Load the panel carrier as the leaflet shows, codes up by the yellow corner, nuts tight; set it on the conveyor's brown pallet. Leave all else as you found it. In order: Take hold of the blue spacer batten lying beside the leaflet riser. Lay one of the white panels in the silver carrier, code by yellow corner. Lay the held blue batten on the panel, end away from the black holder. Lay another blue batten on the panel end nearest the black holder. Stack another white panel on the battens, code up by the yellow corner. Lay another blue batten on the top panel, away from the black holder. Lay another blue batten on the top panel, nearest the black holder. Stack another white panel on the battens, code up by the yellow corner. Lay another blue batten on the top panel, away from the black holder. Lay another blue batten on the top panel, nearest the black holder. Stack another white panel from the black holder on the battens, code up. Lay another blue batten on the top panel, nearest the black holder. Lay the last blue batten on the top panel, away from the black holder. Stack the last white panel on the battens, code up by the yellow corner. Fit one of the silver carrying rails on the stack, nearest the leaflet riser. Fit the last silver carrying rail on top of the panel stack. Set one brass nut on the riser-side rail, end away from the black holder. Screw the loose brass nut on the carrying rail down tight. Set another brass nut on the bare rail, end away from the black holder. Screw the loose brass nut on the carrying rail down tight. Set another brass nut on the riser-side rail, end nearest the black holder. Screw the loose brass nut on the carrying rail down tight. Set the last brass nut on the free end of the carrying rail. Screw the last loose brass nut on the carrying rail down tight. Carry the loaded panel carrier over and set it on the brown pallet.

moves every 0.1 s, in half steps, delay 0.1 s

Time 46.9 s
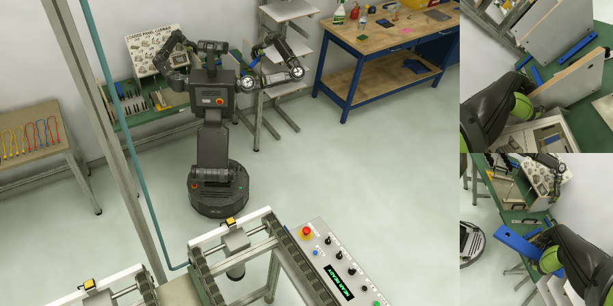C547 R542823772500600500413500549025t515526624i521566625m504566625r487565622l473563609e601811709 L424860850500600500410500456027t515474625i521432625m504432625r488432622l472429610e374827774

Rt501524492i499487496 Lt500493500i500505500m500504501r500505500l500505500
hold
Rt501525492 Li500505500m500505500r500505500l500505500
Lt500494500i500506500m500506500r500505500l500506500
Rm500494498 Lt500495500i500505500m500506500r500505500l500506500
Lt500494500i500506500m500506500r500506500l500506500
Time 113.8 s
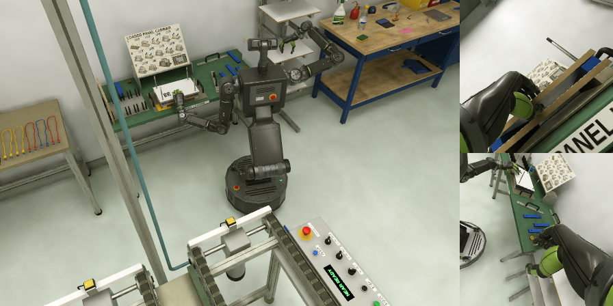C547 R596822794500600500403500524050t515514624i521579625m504580625r487580621l472582610e671810750 L401887758467531589493594465016t514468624i521437626m504438625r487437622l472435609e483901685

L517498458
L520496453
L521496452t501497499
L514498471t501500500
Lt501502501
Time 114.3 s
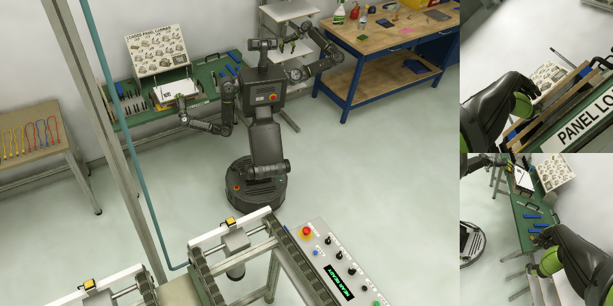C547 R597822794500600500403500523050t515514624i521579625m504580625r487580621l472582610e671810750 L406886746466531589493594465013t514466624i521438626m504438625r487437622l472435609e489900679

L498500501
hold
hold
hold
L498502501
hold
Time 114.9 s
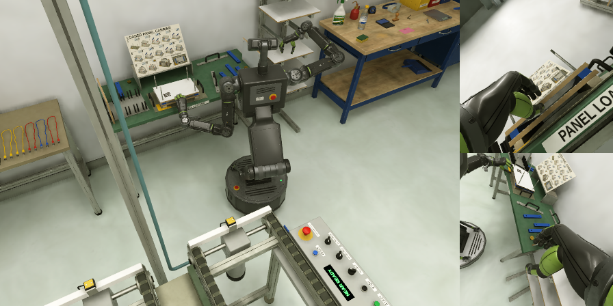C547 R597822794500600500403500524050t515514624i521579625m504580625r487580621l472582610e671810750 L406886745467531589493594465016t515468625i521438626m504438625r487437622l472435609e489900679

hold
L499500503
hold
hold
L521480489t500512500i500489500m500488500r500489500l500488500
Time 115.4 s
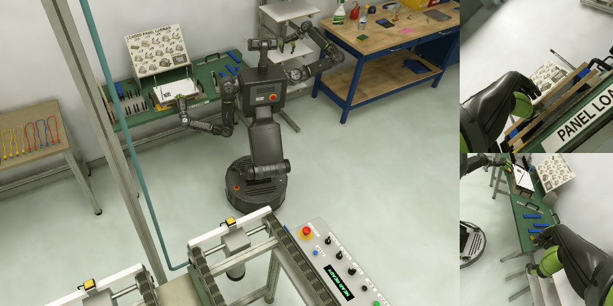C547 R597822794500600500403500524050t515514624i521579625m504580625r487580621l472582610e671810750 L406887746467530589493594466016t515468625i521438626m504438625r487437622l472435609e489900679

L547458478t500517500i500483500m500483500r500485500l500485501e542488455
L569444474497502499500r500486500l500485500e548474417
L579442482495506498500r500492500e539458395
L583454513485516495500e509450395
L580470547475528491500e467452414
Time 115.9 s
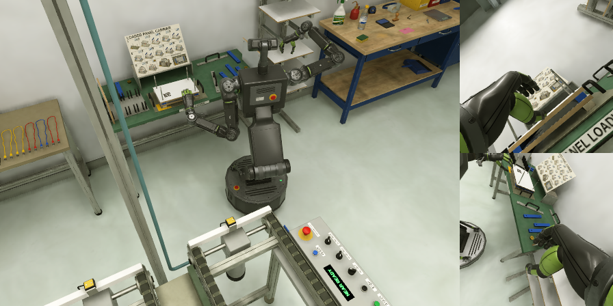C547 R597822793500600500403500524050t515514624i521579625m504580625r487580621l472582610e671810750 L425874743472537589493591460049t515485625i521421626m504421625r487421622l472418609e498892658

L576482570468536491500e424456432
L573490578465538493500e391458450
L573492582464538496500e366460475
L571492583462536498500e345454501
L573490582461536501500
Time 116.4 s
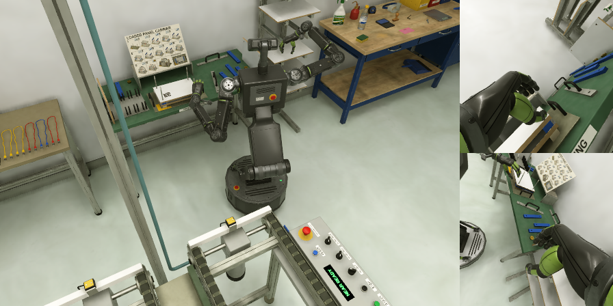C547 R597822794500600500403500524050t515514624i521579625m504580625r487580621l472582610e671810750 L447872763504565576480575437050t515485625i521421626m504421625r487420622l472418609e467880647

L576490584463536504500
L574490584464536508500
L571490583467536509500
L555492566473528509500
L539492547480518510500
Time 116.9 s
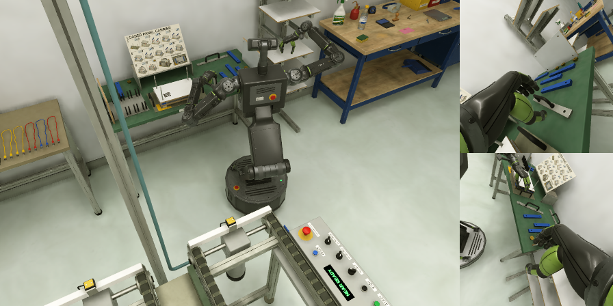C547 R596822794500600500403500524050t515514624i521579625m504580625r487580621l472582610e671810750 L468871783520586547454551427050t515485625i521421626m504421625r487420622l472418609e426861674

L530494537486516508500
L528494536488514507500e473476582
L529492540486514508500e494514591
L534492545484518509500e514540607
L538494545485520511500e528548614
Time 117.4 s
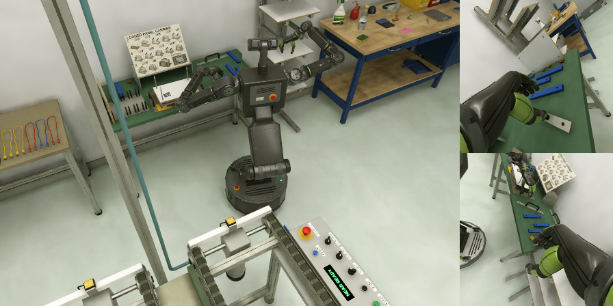C547 R596822794500600500403500523050t515514624i521579625m504580625r487580621l472582610e671810750 L477870792519593530439536429050t515485625i521421626m504421625r487420622l472418609e420859699

L542494545485518511500e539544616
L553492556482524514500e555532639
L570492571478532520500e568504665
L567502583478532524500
L547516589479528524500
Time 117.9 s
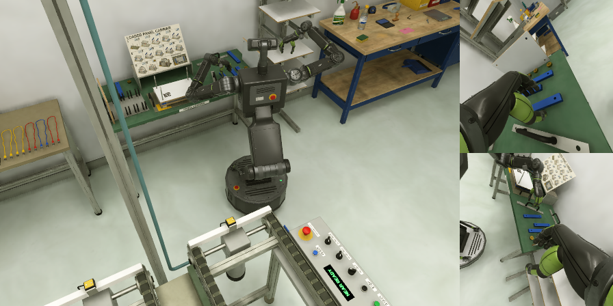C547 R596822794500600500403500524050t515514624i521579625m504580625r487580621l472582610e671810750 L492871809508599508419511443050t515485625i521421626m504421625r487420622l472418609e436863738

L512538582485518517500
L477554570495506509500
L463560552499500503500
L469558534
L482540518
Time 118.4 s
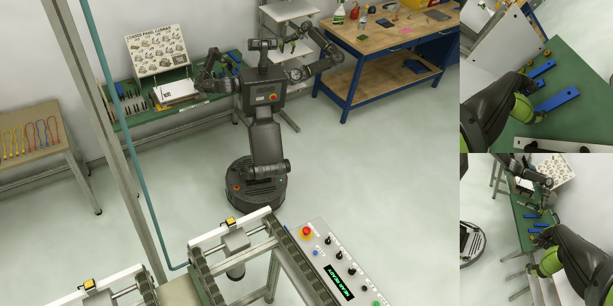C547 R596822794500600500403500523050t515514624i521579625m504580625r487580621l472582610e671810749 L490885827500600499414500450050t515485625i521421626m504421625r487420622l472418609e445860750

hold
L496500500
L497498497
hold
hold
hold
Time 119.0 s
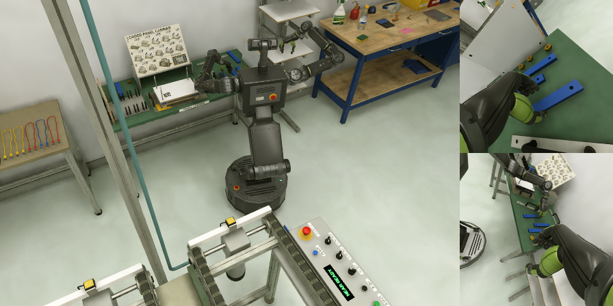C547 R597822794500600500403500524050t515514624i521579625m504580625r487580621l472582610e671810749 L489887828500600500414500449050t515485625i521421626m504421625r487420622l472418609e445861750

L496496495
hold
hold
hold
L501520497t500497500i500501500r500502500l500502500
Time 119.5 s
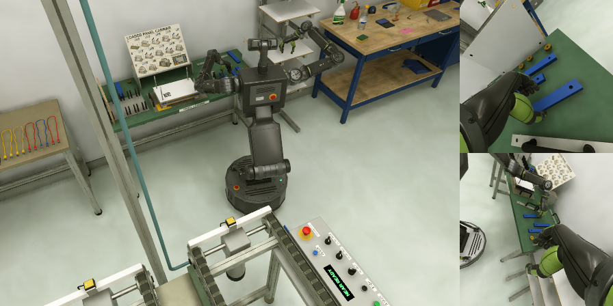C547 R597822794500600500403500524050t515514624i521579625m504580625r487580621l472582610e671810749 L488887827500600500414500449050t515485625i521421626m504421625r487420622l472418609e445861750

L501542497t501492499i500504499m500501500
L499550498t500496500i500502500
L498542501t500501500m500502500
L499534498
L499526498
